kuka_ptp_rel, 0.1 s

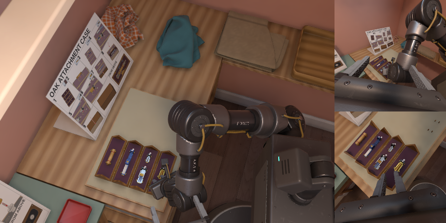R joints 123 -16 -125 114 -71 9 81, 460 -84 88, 35 -42 -84, -78 -63 0, 22. L joints 125 56 -76 144 -42 1 -44, 387 90 409, 42 -83 -37, -90 -42 -8, 110. Torso joints 633. Camera 381 379 1461, 6 -48 -88, -99 -15 2

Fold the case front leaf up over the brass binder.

R: PTP_REL {A1 0.70, A2 -1.02, A3 -0.40, A4 1.43, A5 0.83, A6 -2.45, A7 -1.51}
L: PTP_REL {A1 -0.01, A2 0.09, A3 0.01, A4 0.07, A5 0.02, A6 0.01, A7 -0.01}
